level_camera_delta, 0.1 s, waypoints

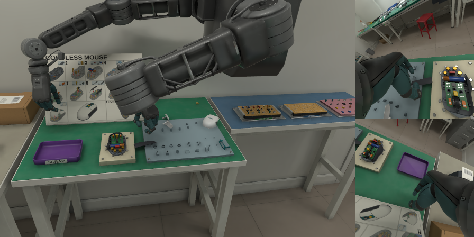R -447 474 880, 11 87 47, 0 48 -88, 9, tips 15 29 125, 16 63 125, 6 43 74, -10 40 66. L -103 519 797, -11 99 3, -70 -10 71, 18, tips 16 -22 106, 17 -67 107, 6 -44 73, -10 -41 65. Base. Camera 587, 2 50 87, 100 -5 0

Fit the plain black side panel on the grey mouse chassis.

R496500498498507501497t500502500i500498500m500500500r500500499 L521524505501521496497t501497500i500500500m500500501r500500500 B501500500
